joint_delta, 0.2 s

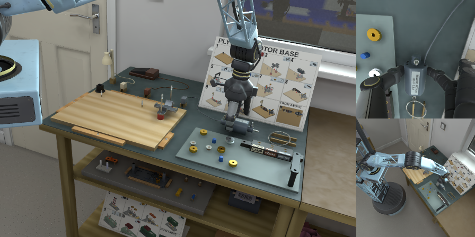R joints 5 63 27 84 -37 42 -12, 805 163 29, 0 0 -100, 65 76 0, 49, tips 0 -37 175, 30 109 169, 0 35 178, -30 109 169. Torso joints 598. Base. Camera 206 -774 615, 33 81 -48, 94 -33 8

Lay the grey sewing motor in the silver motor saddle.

R506475508509510515494485t500530490i500496502m500453480r500492505 B500500500
